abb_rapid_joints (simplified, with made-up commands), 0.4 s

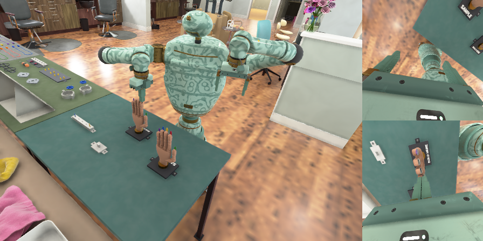R joints 103 44 -80 111 145 -128 46, 438 -188 234, 0 -1 -100, -93 37 0, 0. L joints 140 49 -104 112 164 -121 103, 390 223 343, 0 1 -100, 0 -100 -1, 110. Torso joints 331. Base. Camera 1256 188 749, -80 -16 -58, -25 97 7
T_ROB_R: MoveAbsJ [102.7,43.9,-79.5,111.2,144.8,-128.4,46.3], v10, fine, tool0;
T_ROB_R: g_MoveTo 0.0;
T_ROB_L: MoveAbsJ [140.0,49.3,-103.8,112.4,163.9,-121.1,103.4], v10, fine, tool0;
T_ROB_L: g_MoveTo 110.0;
Set_torso [330.7];
Set_base [0.0,0.0,0.0];

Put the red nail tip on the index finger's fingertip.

T_ROB_R: MoveAbsJ [102.3,43.8,-79.7,111.1,144.1,-128.0,46.0], v10, fine, tool0;
T_ROB_L: MoveAbsJ [139.9,49.2,-103.8,112.2,163.9,-121.1,103.3], v10, fine, tool0;
Set_base [-0.1,0.0,0.0];
